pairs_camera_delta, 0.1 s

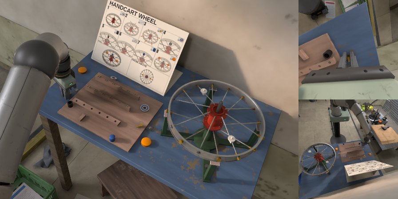R -337 -19 1196, -9 66 75, -68 -59 44, 11. Camera 916, 9 -66 -75

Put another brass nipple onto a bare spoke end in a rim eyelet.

position x=+0 y=-1 z=-1 grip=-10
